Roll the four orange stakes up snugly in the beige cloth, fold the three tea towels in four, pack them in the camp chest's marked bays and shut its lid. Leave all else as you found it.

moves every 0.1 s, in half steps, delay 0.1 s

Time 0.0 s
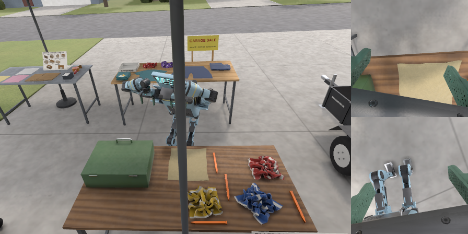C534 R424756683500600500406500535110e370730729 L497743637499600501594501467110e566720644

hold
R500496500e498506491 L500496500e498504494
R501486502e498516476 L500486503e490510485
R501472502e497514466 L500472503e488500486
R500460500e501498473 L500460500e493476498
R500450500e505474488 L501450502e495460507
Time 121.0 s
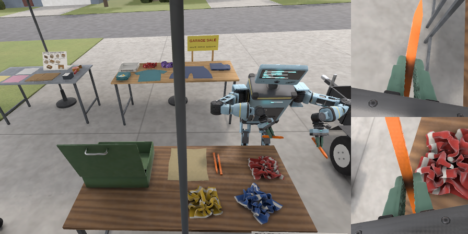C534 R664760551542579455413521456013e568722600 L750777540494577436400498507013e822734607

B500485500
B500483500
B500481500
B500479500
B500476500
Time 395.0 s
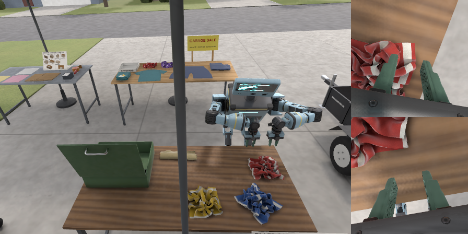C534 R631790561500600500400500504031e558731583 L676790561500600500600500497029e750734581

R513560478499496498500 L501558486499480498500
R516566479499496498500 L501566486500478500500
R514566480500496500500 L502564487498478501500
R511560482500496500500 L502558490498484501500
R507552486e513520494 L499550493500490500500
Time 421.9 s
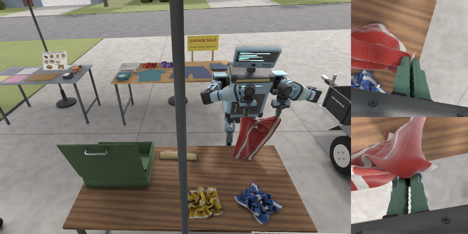C534 R615723567500600501400500504006e552696599 L673722565500600500600500495002e739696590

hold
hold
hold
R500498500
hold
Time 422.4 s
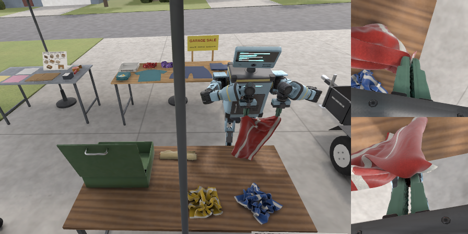C534 R615722567500600500400500504006e552695599 L673722565500600500600500495002e739696590

hold
hold
hold
hold
hold
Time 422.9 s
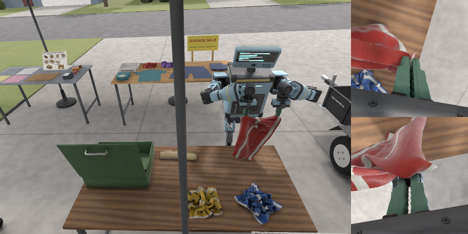C534 R615722567500600500400500504006e552695599 L673722565500600500600500495002e739696590

hold
hold
hold
hold
hold
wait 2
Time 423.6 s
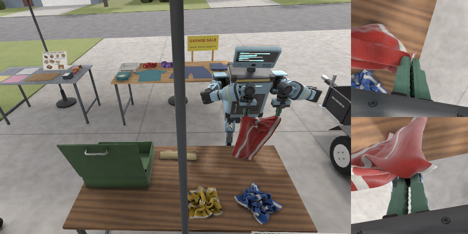C534 R615722567500600500400500504006e552695599 L673721565500600500600500495002e739696590

hold
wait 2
R500482506497500500500e497478505 L501482504e504478505
R498462510496500501500e493454514 L503460510497500500500e508454512
R497438515493500501500e491426523 L504436517492500499500e511426522
R497424521490502501500e489410533 L505424522490502501500e515408532
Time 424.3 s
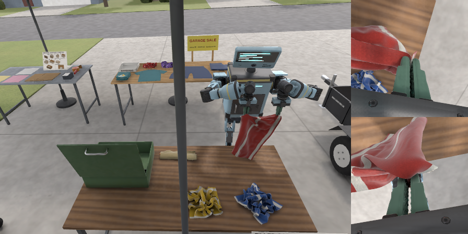C534 R615718568500600499400500504006e551691600 L673717566500600499600500495002e740691591

R498420528490502501500e490408540 L507420526490500501500e514408538
R497426537490500501500e490416543 L506424534490500501500e512418542
R499440551493500501500e486426549 L505438551492500499500e516424547
R501452565494500500500e485436550 L505452567494500500500e520436548
R501458575e485450544 L503458574e519450544
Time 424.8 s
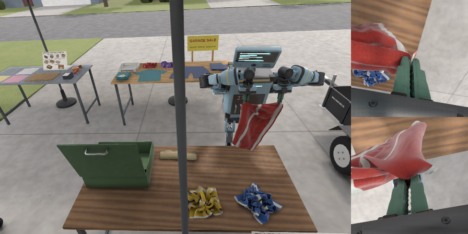C534 R615698579499599489400500505006e547665614 L674697577500599489600500495002e745665604

R501462578497500500500e486462539 L503462577497500500500
R501476572497500500500e488478526 L504474573497500500500
R501492565e490486519 L505492564
R500528552501500502500e487500509 L503526553503500500500
R501560541506500500500e486514499 L501560541506500500500
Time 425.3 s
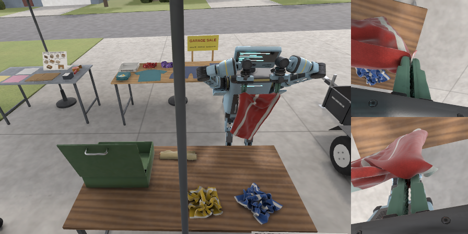C534 R615692598499599486400500505006e543659621 L676691597500599487600500495002e749659611

R502578533507502499500 L502578533507500499500
R501578528507500499500 L501580528506502500500
R500580518506500500500 L500582518506502500500e510528487
R499586508506500500500 L501586507506500500500e507532484
R500586500504500499500 L500586500506500500500e505540478
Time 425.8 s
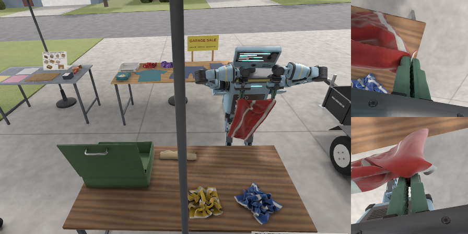C534 R616711605499600491400500505006e541665618 L676710604500600492600500495002e752665608

R500588494506500498500e494554471 L500588494506500500500e502554469
R499586493507500499500e497554471 L500588494506500500500e499554472
R499584496 L500586494506500500500e499548477
R500584497503500500500 L500584494504500499500e499544480
R500584497504500499500 L500584497504500499500e496546480
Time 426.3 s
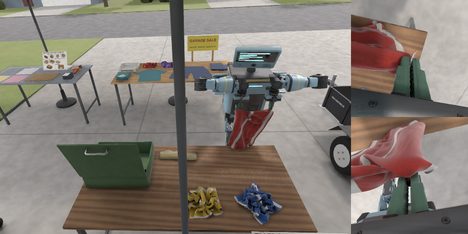C534 R616737604499600497400500505006e540680610 L676736603500600498600500495002e752681600

R500568494504500499500 L500568497e498536486
R499550496 L500550497503500500500e499528490
R500524500 L500524497e499514496
R501506502500500500500 L500508500
hold
